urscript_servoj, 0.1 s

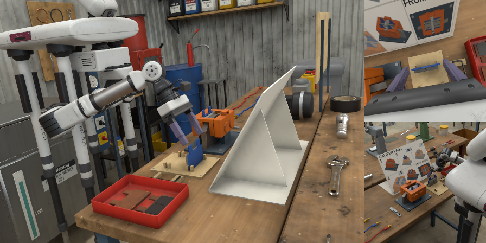R joints 90 83 -70 121 -100 86 29, 688 -217 106, 49 -1 -87, 0 -100 1, 86. Torso joints 582. Base. Camera 1107 -962 400, -49 82 -28, 87 48 -11
servoj([1.5679, 1.4515, -1.2202, 2.1170, -1.7503, 1.4924, 0.5069])
rq_move(55)
set_torso([0.582])
set_base([0.000, 0.000, 0.0000])

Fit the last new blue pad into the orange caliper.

servoj([1.5693, 1.4465, -1.2264, 2.1218, -1.7565, 1.4890, 0.5083])
set_base([0.000, 0.000, 0.0001])
